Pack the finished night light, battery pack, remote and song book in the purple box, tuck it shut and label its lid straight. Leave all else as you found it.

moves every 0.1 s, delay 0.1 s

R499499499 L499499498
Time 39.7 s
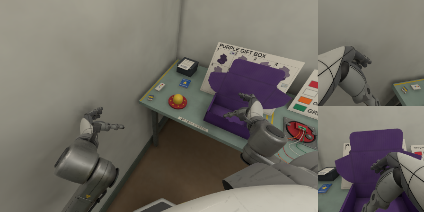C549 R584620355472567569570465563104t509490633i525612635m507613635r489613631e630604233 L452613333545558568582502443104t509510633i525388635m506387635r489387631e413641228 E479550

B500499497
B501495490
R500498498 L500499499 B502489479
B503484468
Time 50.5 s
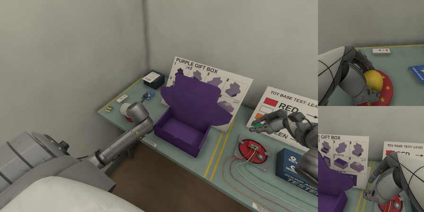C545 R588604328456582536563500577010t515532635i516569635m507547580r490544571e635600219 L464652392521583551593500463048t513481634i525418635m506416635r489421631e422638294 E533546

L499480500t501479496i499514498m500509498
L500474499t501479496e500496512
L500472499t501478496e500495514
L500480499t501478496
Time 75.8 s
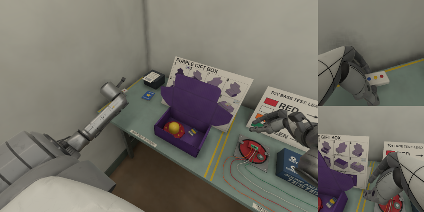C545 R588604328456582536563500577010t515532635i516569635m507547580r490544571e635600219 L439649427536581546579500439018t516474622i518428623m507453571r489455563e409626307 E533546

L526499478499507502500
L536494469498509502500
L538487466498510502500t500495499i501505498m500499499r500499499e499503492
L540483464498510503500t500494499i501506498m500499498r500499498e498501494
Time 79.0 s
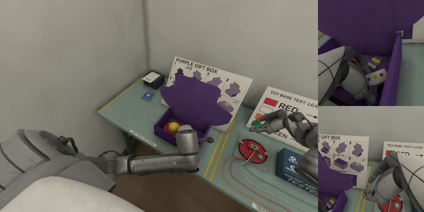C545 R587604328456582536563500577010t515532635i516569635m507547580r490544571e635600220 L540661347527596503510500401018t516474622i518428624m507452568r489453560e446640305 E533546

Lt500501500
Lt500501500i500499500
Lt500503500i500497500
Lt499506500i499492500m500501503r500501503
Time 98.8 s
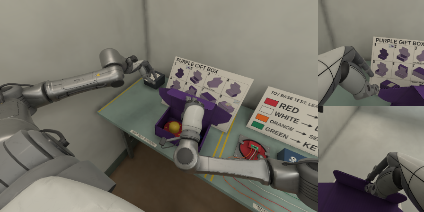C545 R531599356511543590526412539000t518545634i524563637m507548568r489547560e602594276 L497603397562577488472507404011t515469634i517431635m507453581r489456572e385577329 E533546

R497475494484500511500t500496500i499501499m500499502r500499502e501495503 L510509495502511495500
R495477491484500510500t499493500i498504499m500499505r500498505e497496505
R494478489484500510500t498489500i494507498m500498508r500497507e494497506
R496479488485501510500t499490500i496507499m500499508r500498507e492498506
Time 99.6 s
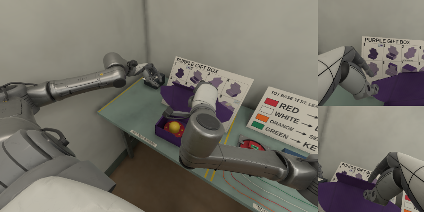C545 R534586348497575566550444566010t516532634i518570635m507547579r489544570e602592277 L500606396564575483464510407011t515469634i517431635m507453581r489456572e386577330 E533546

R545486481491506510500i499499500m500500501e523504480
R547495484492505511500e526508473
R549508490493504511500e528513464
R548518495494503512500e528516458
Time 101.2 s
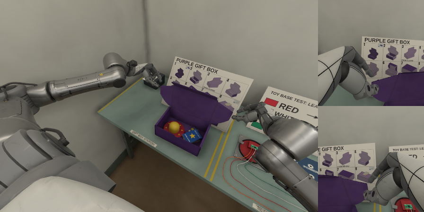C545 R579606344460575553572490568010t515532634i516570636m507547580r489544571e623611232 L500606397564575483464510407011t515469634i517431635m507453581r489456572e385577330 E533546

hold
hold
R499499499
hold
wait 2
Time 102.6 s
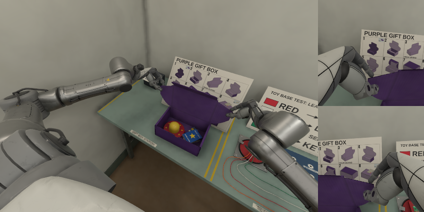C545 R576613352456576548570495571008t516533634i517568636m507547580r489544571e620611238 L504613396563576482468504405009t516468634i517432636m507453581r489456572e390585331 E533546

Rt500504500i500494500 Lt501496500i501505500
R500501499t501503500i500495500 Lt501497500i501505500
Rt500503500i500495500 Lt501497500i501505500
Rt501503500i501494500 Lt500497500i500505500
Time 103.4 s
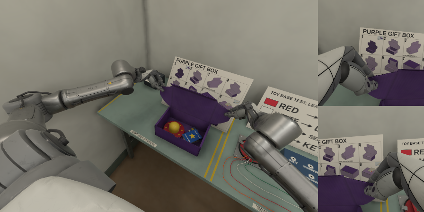C545 R575615352457575551572494569000t517541635i518557636m507547580r489544571e618614237 L505614395565575486472506404000t517460635i518443636m507453581r489456572e390590329 E533546

R495500492509516500500t501511496i502489496m500500499r500500499 L497500491504484492500t500495498i501507498m500500499
R494500491510517499500t502519492i504479491m500500496r500500497 L497501490505483492500t501486495i503517494m500500497r500500497
R493501491510518498500t503526489i505473487e470525498 L497501488506483492500t502477490i505526488m500500496
R492501490510517498500t502525490m500500496r500500497 L496501487506483492500t503473489i505525488r500500497
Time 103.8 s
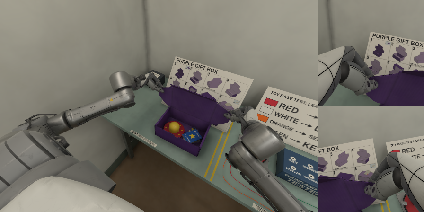C545 R574614350472568568586486549000t517542634i518556635m507547577r489544569e607624235 L504614393573568506495514401000t517460634i518446635m507453578r489456569e395610316 E533546

R491501490509515499500t502525490m500500497r500500497 L497501487505485492500t503473489m500500497r500500497
R491501490509513501500t503525489i505475488m500500497r500500497 L497501487504487492500t503474489m500500497r500500497
R490501491508514504500t503525489m500500497r500501497 L498501486501486491500t503474489m500500497r500500497e526535466
R489502491508515507500t502525490m500500497r500501497 L498502485497484490500t503474489m500500497r500500497
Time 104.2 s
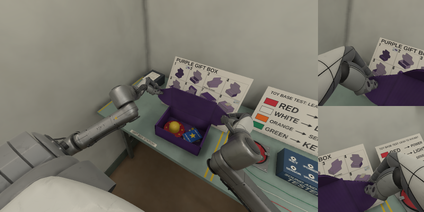C545 R572615347484560579593482532000t517542634i518556635m507547574r489544566e598630234 L502614390577560522513518403000t517460634i518446635m507453575r489456566e401623305 E533546

R487501491508516508500t502524490i505474488m500500497r500501497e465515503 L500502484496483489500t503474489m500500497r500499497
R486502491508516508500t502524490m500500497r500501497e464513504 L501503483497484489500t503475490m500500497r500499497
R484502492508516508500t502524490m500501497e463511505 L503502481497484489500t503475489m500500497
R482503494508515507500t502524489r500501498e463509505 L505502479498485490500t503474489m500500497r500499498
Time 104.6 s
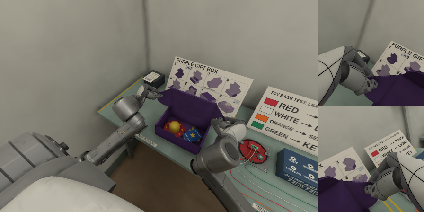C545 R567615344497550586599490510000t517542634i518555636m507547570r489545562e585636235 L501615384578550537537510408000t517459634i518446635m507453571r489455562e414636291 E533546

R479503496508513506500t502524489m500501498e464507507 L508503478498487490500t503475489m500499498
R477503498507511505500t502524490r500501499e467505508 L511503478499489491500t503475489m500499498r500499499
R478501501505507504500t502524490e474501509 L514501481500493494500t503475489m500498499r500499499
R481500504t502524490 L514500485t503475489m500499499e514504489
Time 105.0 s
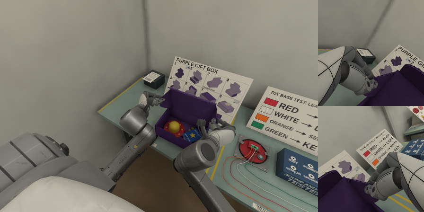C545 R559616344509541591600498491000t517542634i518555636m507548567r489547560e568639238 L505616376576541550554501416000t517459634i518446635m507452568r489454561e433645274 E533546

R488499503t502525489 L510499491500500499500t503474489e501500500
Rt502525489 Lt503475489e498500503
R498499500t502525489 L504499497t503475489
Rt502525489 Lt503475489
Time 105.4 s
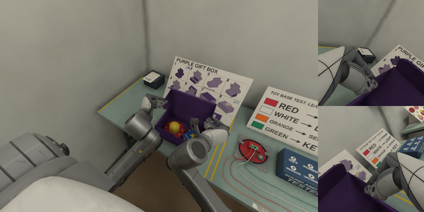C545 R556616344510541591599499490000t517542634i518556636m507548567r489547560e566639239 L506616374576541551556501417000t517459634i518445635m507451567r489454560e434645273 E533546

Rt502525489 Lt503475489
Rt502525489 Lt503475489
R498499500501499499500t502523491i505476489 L503499497t503477491i505523490
R493501500503499498500t502519492i504479491 L505501492503501498500t502480493i503519492e497500492
R488504499505498497500t501517494i503482493 L507504487505501497500t502483494i503517493e494499484
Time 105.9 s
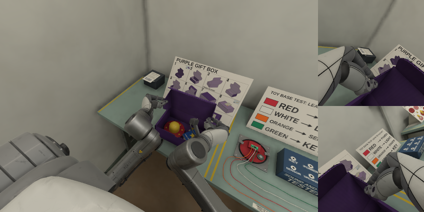C545 R555617344511540591599498489000t517542634i518556636m507548567r489547560e566639239 L507616374576540552556502417000t517459634i518444636m507451567r489454560e433645272 E533546

R485507496506498496500t501515495i503483494 L506507483506501496500t502485495i503516494e489498479
R485510494506498496500t501513496i502483494 L504510482507501496500t501488496i500517494e488498476
R486513491t501512496i499482493 L501513482505502498500t501490496e484497479
R489516489501498499500t501512496i501483494 L498516483502502500500i500517494e484495481
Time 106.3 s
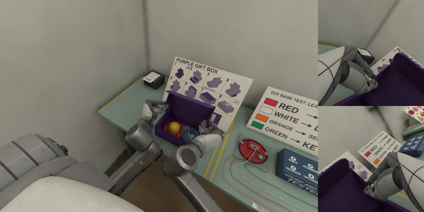C545 R550620342513533594599494489000t517540635i519560637m507548567r489547560e565641236 L507620368577532555557506418000t517460634i518440637m507451567r489454560e429645263 E533546

R491519488499498499500t501513496 L495519485500502501500t502489496e484494481
R493521487t501512496i502484494 L493521487500502502500i502515495e481493484
R495523487498498499500t501511496 L493523488e482494485
R497523489498498499500t501511497 L493524490500502502500
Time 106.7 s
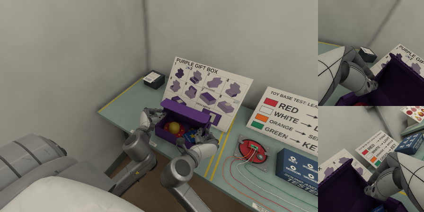C545 R548627338513533593599492489000t517541635i517559637m507548567r489547560e565642231 L504627364576534556556508418000t517461634i518443636m507451567r489454560e425643257 E533546

R498522491t501510497 L495522493i502512496
R499519493499499499500t501508498i502489497 L497518495500502501500t502491497i502509497
R499514496t500503499i500497499 L498514496500502501500t500497499i500502499
R500510497499499500500t500500499i500501500 L499510497t500499500i500499501
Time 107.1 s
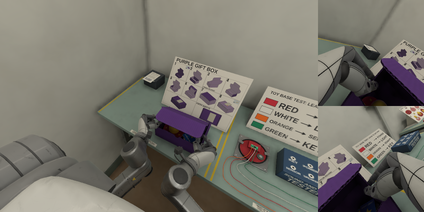C545 R547636334513534593599490490000t517540635i518558636m507548567r489547560e566644226 L502636362576535555555509417000t516462635i518444636m507451567r489454560e422641250 E533546

Ri500502500 Lt500499500i499498501
R500502499499499500500t500501499i499503500 Lt500500499i500498501
Rt500501500i499505501 Li500499500
Rt500499500i499510501 Lt500504500i500498500
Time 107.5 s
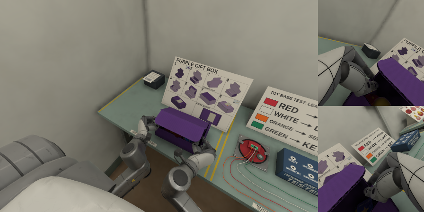C545 R547637334512535593599490491000t516538634i518558636m507548567r489547560e566644225 L501637362576535554555509417000t516462634i517441637m507451567r489454560e422641249 E533546

Rt500498500i499511501 Li499497500
Ri499510500 Lt500502500
Rt500501500i499507499m500499503r500499503 Lt500499500m500500502r500501503
Ri499502499m500500505r500499505 Lt501498500i500498499m500503505r500501506
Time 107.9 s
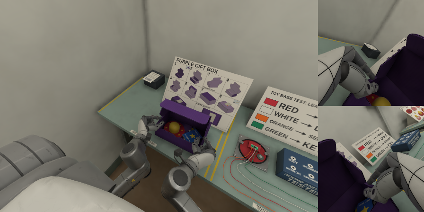C545 R547637334512536593599490491005t516536634i517567637m507548568r489547561e566644225 L502637362577535554554509417004t516465634i517438637m507451568r489454561e422641249 E533546

Ri500497499m500499508r500499506 Lt500497500i500499499m500501506r500501506
R500494492498496499500t499497500i500499499m500499507r500499506 L494497498498503503500t500501500i500496499m500503506r500501506
R500486481494491497500t499494500i500503499m500501504r500499505e519499488 L486494496493507506500t499506500i499493500m499500506r500501505
R502474476492488495500t499491500i500508500m500500502r500498504e526498487 L481491504490510509500t499505500m499500505r500501504
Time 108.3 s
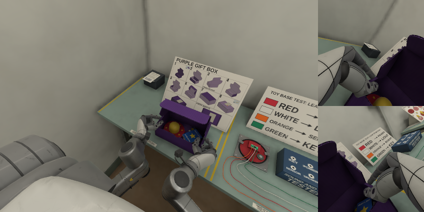C545 R547635331507539592599488497006t516535635i517567636m507547577r489545568e569644222 L499636361577540549551508414005t516465634i517434635m507454576r489456569e414639253 E533546

R505462479491487494500t498490500i499510500m500500502r500499503e527495494 L480489519490512510500m500499504e438469569
R507456484490487494500t498489500i499511500m500499503e525494503 L483488532491513511500e443460581
R508454486490487494500i500508500e523492510 L485487537491513511500
R507453488490486494500e520491517 L490485538492513511500
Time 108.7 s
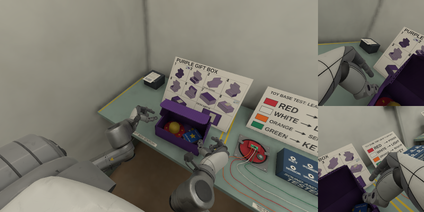C545 R549619323494552585597481518024t514523635i516579636m507547579r489544571e580641222 L492633371578556529534502406010t515468634i516431636m507453580r489456571e392624283 E533546

R506453489490486494500e516489525 L498484538493513511500
R502454495490486494500e511486537 L508483537494514511500
R497455503490486495500e505482548 L517484535494514511500
R490461514490487495500e498478555 L525485533495515510500
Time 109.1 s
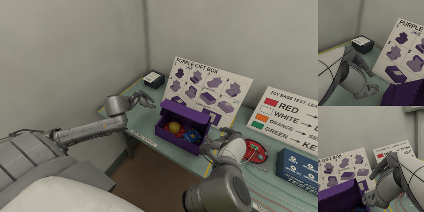C545 R549601321482564574589478540026t514521635i517581636m507547580r489544571e585636236 L494628386572569508515497401010t515468634i516431636m507453580r489456571e385601313 E533546

R484469523489487494500e494475556 L531486530497516509500
R480478531489486494500e492474552 L534488526498516508500
R478484534489486494500e492474546 L537491523498516507500
R478491537489487495500e492475539 L540497518498517506500
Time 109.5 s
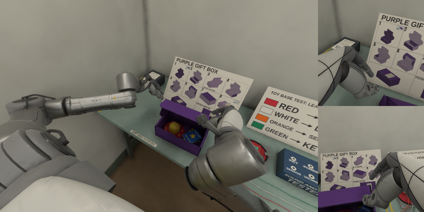C545 R541592333475577559577479560026t514521635i517581636m507547580r489544571e582625257 L507624397563577490493493401010t515468634i516431636m507453580r489456571e395586334 E533546

R478495538489487495500e497473536 L542504512499518504500
R478499540489486495500e511465535 L541514503499518502500
R479502540490486495500e523454536 L537524494499517501500
R482505536490487495500e526452531 L533530488499517500500
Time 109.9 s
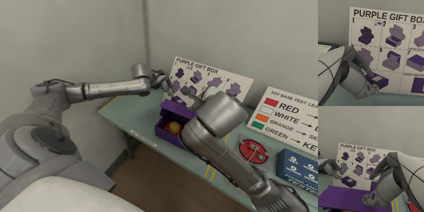C545 R531592348472587540562485577026t514521635i517581636m507547580r489544571e585611272 L522629399555579473469490406010t515468634i516431636m507453580r489456571e408584345 E533546

R486508528490488495500e520458524 L530533485499518499500
R492506517492491497500e513472515 L526530484499518497500
R497503507e507488506 L523526483498517496500
L516517486499512497500
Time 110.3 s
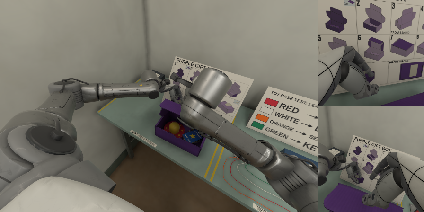C545 R527595356472593526551492585026t514521635i517581636m507547580r489544571e590598279 L532641393549577459446489416010t515468634i516431636m507453580r489456571e417586349 E533546

L509507492500506498500
hold
hold
hold
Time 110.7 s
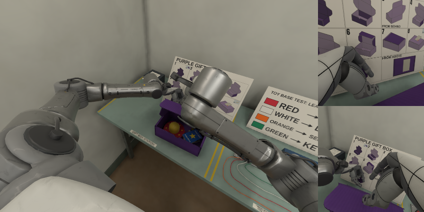C545 R527595356472592526551491585026t514521635i517581636m507547580r489544571e590598279 L534643392548576456442490419010t515468634i516431636m507453580r489456571e419586350 E533546

hold
hold
R502500498 L501499497
hold
hold
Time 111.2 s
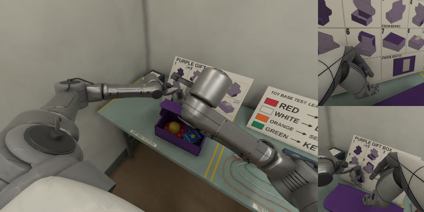C545 R527595356472592526551491585026t514521635i517581636m507547580r489544571e590598279 L534644391548576456442490419010t515468634i516431636m507453580r489456571e419586350 E533546

hold
R499510498e507498497 L499500496
R498522496500499500500e513497495 L497501494
R496526492e515499493 L496502493
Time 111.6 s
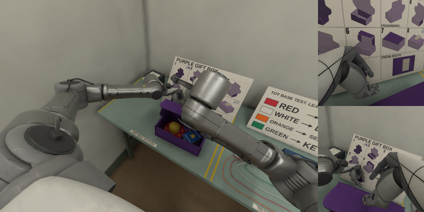C545 R527598356472592526551491585026t514521635i517581636m507547580r489544571e591598278 L534644391548576456442490419010t515468634i516431636m507453580r489456571e419587350 E533546

R494525487e508505492 L496502494
R492524485501500499500e502511491 L496501494
R492525485502500499500e499515489 L496501494
R493525486505500497500t500499499
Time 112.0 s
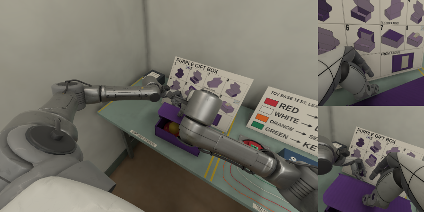C545 R524610351473592527551490586026t514521634i517581636m507547580r489544571e595602274 L532645389548576456442490419008t516466634i516431636m507453580r489456571e416587349 E533546

R494523488508500496500
R496518491510500494500 Lt499504501
R497511494512500492500
R498508495515500491500e503504495 L500500498t499504501
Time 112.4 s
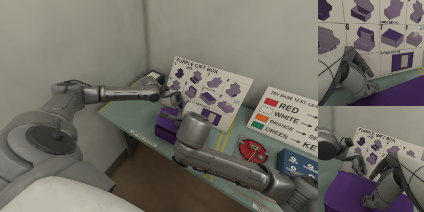C545 R522617348479590537550477584027t514520634i517581636m507547580r489544571e595606271 L532645389548576456442490419008t516466634i516431636m507453580r489456571e416587349 E533546

R499508496517500490500e504503495 Lt499504501
R500508497517500490500t500501501e503504495 Lt499505501
R500507499517500490500e502504496
R500507499516500491500e501503497 Lt499505500
